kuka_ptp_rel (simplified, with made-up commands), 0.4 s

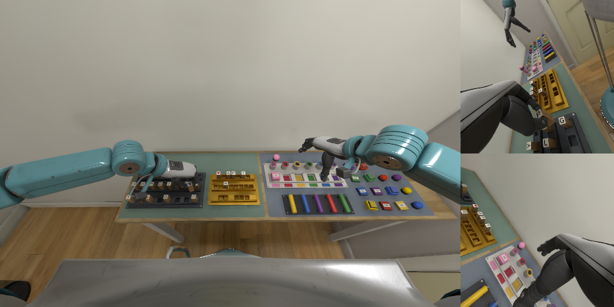R joints 27 70 -34 134 48 -66 39, 399 -272 202, 0 -1 -100, 96 30 0, 96, tips 15 -12 123, 21 106 124, 4 106 125. L joints 58 59 -81 123 65 -45 -5, 357 144 126, 0 0 -100, -37 93 0, 2, tips 15 -34 124, 16 -60 125, 7 -44 68. Torso joints 396. Base. Head 0 53. Camera 115 0 625, 61 0 -80, 0 -100 0

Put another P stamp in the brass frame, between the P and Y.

L: PTP_REL {A1 -3.51, A2 -10.35, A3 3.96, A4 0.08, A5 -19.64, A6 -10.68, A7 28.03}
L: GRIP(0.2)
L: SET_thumb({thumb_x 1.0, thumb_y -0.4, thumb_z 0.8})
L: SET_middle({middle_x 0.1, middle_y -0.1, middle_z -3.3})
